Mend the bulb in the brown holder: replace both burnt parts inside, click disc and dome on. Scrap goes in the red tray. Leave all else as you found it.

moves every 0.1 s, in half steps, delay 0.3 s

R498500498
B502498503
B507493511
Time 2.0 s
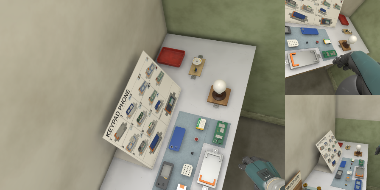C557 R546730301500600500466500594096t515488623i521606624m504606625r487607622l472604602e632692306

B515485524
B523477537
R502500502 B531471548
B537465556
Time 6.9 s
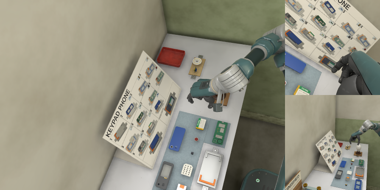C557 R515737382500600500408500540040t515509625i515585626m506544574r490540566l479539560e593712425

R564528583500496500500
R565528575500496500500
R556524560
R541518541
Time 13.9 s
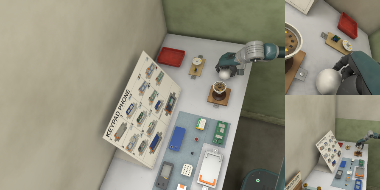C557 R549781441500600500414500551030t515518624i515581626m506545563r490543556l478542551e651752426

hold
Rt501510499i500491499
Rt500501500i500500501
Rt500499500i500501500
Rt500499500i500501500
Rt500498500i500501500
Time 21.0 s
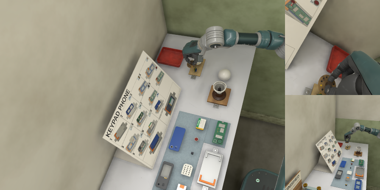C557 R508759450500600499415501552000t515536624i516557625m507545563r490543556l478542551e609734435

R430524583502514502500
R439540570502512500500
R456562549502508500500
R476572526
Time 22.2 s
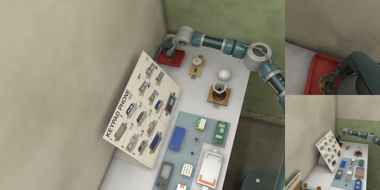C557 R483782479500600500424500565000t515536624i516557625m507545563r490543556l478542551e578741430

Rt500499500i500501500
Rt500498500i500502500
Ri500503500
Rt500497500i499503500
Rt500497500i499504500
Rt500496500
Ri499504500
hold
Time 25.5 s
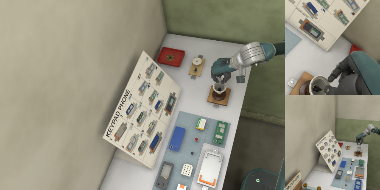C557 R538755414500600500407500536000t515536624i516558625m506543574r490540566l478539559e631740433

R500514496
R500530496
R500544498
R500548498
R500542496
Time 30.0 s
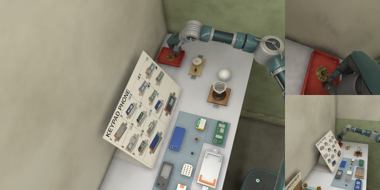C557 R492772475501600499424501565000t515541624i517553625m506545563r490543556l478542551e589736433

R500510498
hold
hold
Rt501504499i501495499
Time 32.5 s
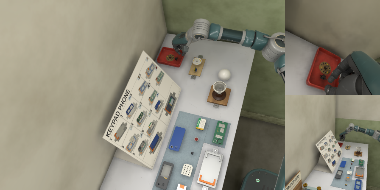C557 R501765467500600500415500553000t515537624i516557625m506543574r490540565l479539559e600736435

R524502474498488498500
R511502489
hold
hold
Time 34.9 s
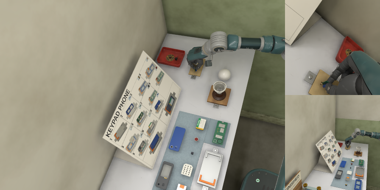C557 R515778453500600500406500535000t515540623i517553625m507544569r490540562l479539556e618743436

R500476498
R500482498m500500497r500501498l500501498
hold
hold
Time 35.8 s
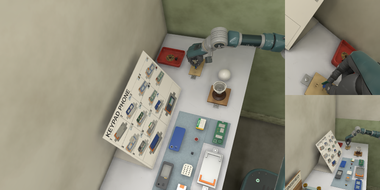C557 R515772453500600500406500535000t515540623i517553625m507545563r490541557l478541551e618741436

R532450446492502503500
R547454425490502505500
R556464412490502505500
R559470406488504505500
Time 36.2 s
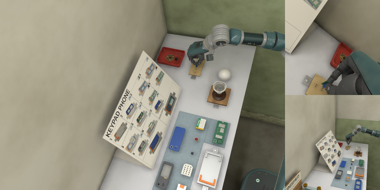C557 R516765450499600498407500536000t515540623i517553625m507545563r490543556l478542550e618740435

R557470406488504505500
R557470406488502505500
R557478410488502503500
R543506431490502503500
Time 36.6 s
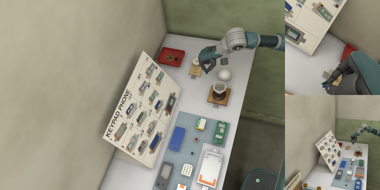C557 R528758432495599491408499538000t515540623i517553625m507545563r490543556l478542550e628741434

R527536456492500501500
R512546477
R505536490498500500500
R500518496
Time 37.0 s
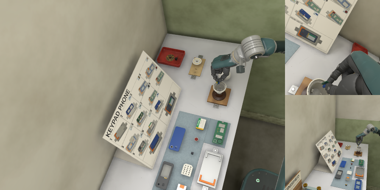C557 R537757416491598484408498540000t515540623i517553625m507545563r490543556l478542550e636744432

hold
hold
R500502498
R500506498500498500500
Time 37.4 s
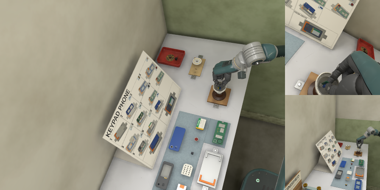C557 R538763415491598482408499540000t515540623i517553625m507545563r490543556l478542550e640746431

R500508498
R500506498
hold
R502500498
R502500500502500498500
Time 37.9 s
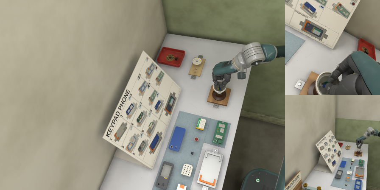C557 R538764415492598482408499539000t515540623i517553625m507545563r490543556l478542550e640746431

R502500500506500496500
R500500496514500495500
R499500492521500491500
R497502490523500492500
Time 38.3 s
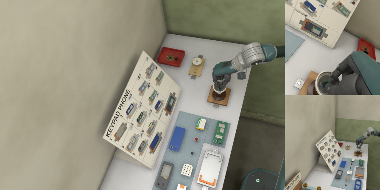C557 R538765415492598483408500539000t515540623i517553625m507545563r490543556l478542550e640746431

R497504492519500493500
R499506492510500497500
R500508494
R500510496
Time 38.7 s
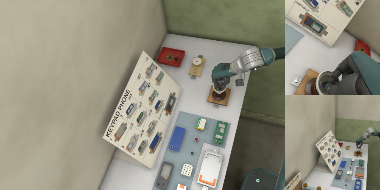C557 R538765415498600496408499539000t515540623i517553625m507545563r490543556l478542550e636745432

R500508496
R500504496
hold
hold
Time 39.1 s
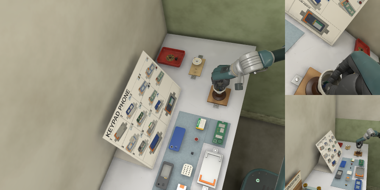C557 R538767414499600499408499539000t515540623i517553625m507545563r490543556l478542550e635744432

Rt501503499i501497499
Rt500499500i500499500
Ri500501500
Rt500498500i500502500
Rt500498500i499503500
Rt500497500i499503500
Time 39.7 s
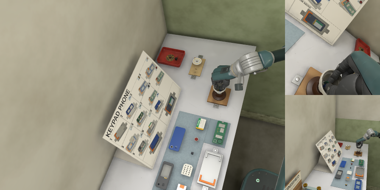C557 R538767414498600499408499539000t515540623i517553625m507545563r490543556l478542550e635745432

hold
Rt501498500
R500494498i500502500
R500486498
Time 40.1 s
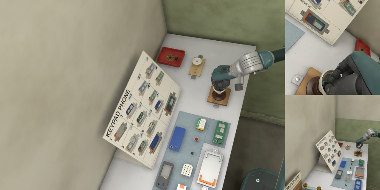C557 R538767414499600499408499539000t515537623i516556625m507545563r490543556l478542550e635745432

R500468498i500502500e498488500
R502446496t499500500i499503500m500500502r500499502l500499501e490476499
R495440516500502500500t499497501i499504501m500497504r500496504l501498505e484482503
R480452549500504500500t499496501i499504501m500500505r500499505l500499504e478490504
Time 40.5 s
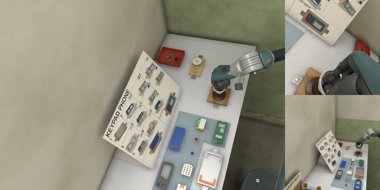C557 R538766414499600499408499539000t516536623i516557625m507545563r490543556l478542550e635744433

R468478580500506498500m500500504r500499503l501498504e482494505
R463502596502508498500m499500507r500501504l501499504
R461518601502508500500t500499500i500501500l501499504
R459524603502508500500m500500505r500501503l500501503
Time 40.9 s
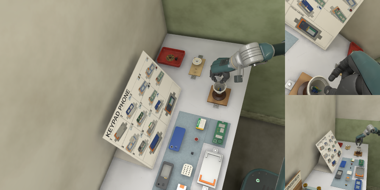C557 R536756418499600499408499540004t515533624i515561626m507543566r490540560l478540554e631741433

R459524603502508500500t500499500r500500502l500500502
R459524603502508500500
R461524601502508500500r500499501
R461524597502508500500r500499501
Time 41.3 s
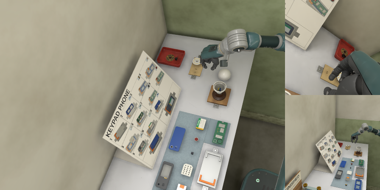C557 R528758439500600499411500545006t515532624i515563626m506543573r490541564l479539558e627740434

R471528574
R483532539e488502501
R495528512502502502500
hold
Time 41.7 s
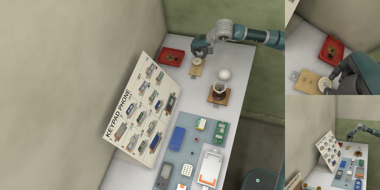C557 R520764461501600499413501550007t515531624i515563626m507544574r490541565l479539559e618740435

hold
hold
R502510496
R502522496
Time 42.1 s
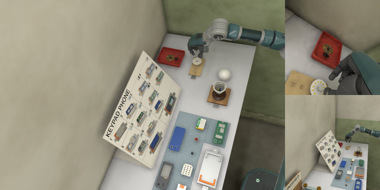C557 R517769466500600500414500551007t515531624i515563626m507544574r490540566l479539560e617740436

R502536496
R502540496
R502534498
R502524498t500503500i500496500
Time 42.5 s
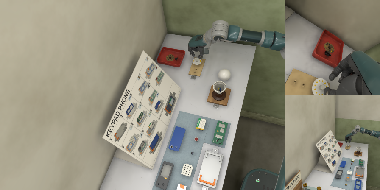C557 R517772466500600500414500551007t515531624i515563626m507544574r490540566l479539560e617741436

R500512496t500505500i500494500
R500506496i500494500
Rt500504500i501493500
Rt501503499i501495498
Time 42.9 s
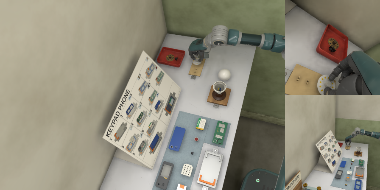C557 R518779466500600500414500551005t515532624i515561626m507544574r490540566l479539560e619743436

R500500498500500498500t501508497i502491496m500500498r500500499l500501499
Rt502514495i503487494m500500497r500500497l501500497
Rt501515495i502486495m500500497
Rm500500497r500500497l501501497
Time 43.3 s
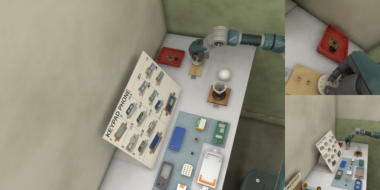C557 R518779466500600500414500551001t515534625i516557626m507544574r490540566l479539559e619743436

Rm500500497r500500497l501501497
R502490498m500500497
R502482498m500500497r500500497l500500498
R500472498
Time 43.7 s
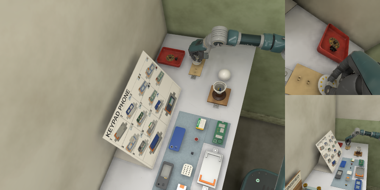C557 R518779466500600500414500551000t515535624i516557625m507544570r490540562l479540556e618743436

R500470496t502514496m500500497r500501497l500500498
R500478496
Rm500500497l500501498
Rm500501498r499501499
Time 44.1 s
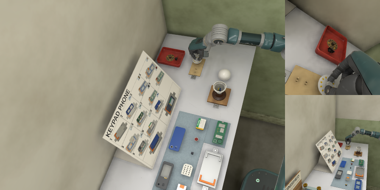C557 R518775466500600500414500551000t515535624i516557626m507544567r490540559l479540554e618743436

hold
R502496498
R502482498t502513495m500500499r500501499l500501499
R503464492
R512448467500496500500
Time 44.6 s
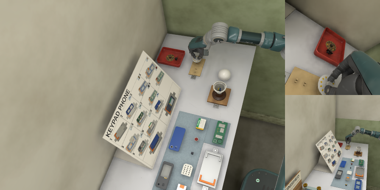C557 R518774466500600500414500551000t515536624i516557626m507545564r490542557l478541551e618742436

R522442439500494502500
R534452414500492502500
R539466399500490500500
R544474391500490500500
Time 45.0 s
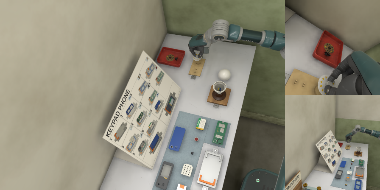C557 R519766462500600500413500550000t515535624i516557626m507545563r490542556l478542551e619740435

R542474389500490500500
R542476389500490500500
R542476391498488500500e531494492
R542482393498488500500e527498494
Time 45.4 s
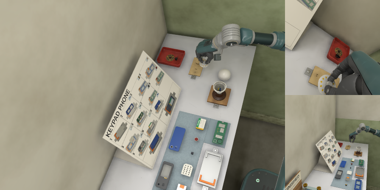C557 R526760445499600500411499545000t515535624i516557626m507545563r490542556l478542551e626741435

R539492403498490500500e522504496
R525518434498494500500e518508495
R512536467
R503538490
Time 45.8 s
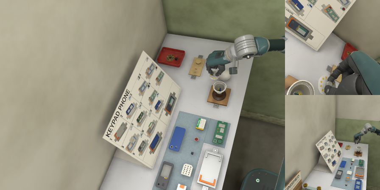C557 R535755423498600500407498538000t515535624i516557626m507545563r490542556l478542551e631740433

R500528496
hold
R500504496
hold
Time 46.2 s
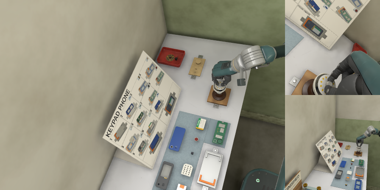C557 R538761414498600500407498536000t515535624i516557626m507545563r490542556l478542551e635742432

hold
R500500498502500502500
R500504498502500504500
R500508496
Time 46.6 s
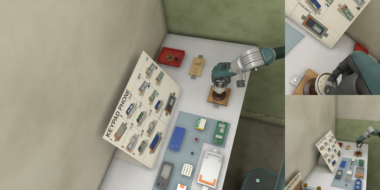C557 R538763414498600499407499536000t515535624i516557626m507545563r490542556l478542551e635743432

R500510498
R500514498
R500522498
R500528498
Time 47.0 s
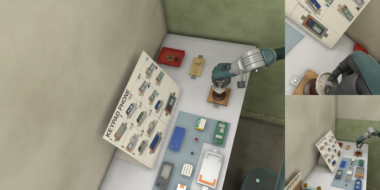C557 R538763414496600500407496536000t515535624i516557626m507545563r490542556l478542551e636743432

R500532498
R500534498
R500532500
R498524500
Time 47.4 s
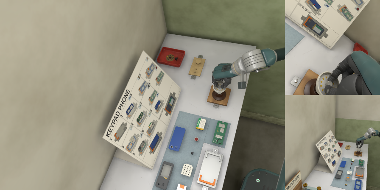C557 R538764414495600500407495536000t515536623i516557626m507545563r490542556l478542551e637744432

R498514498
R500506498
R500498498
R500496498
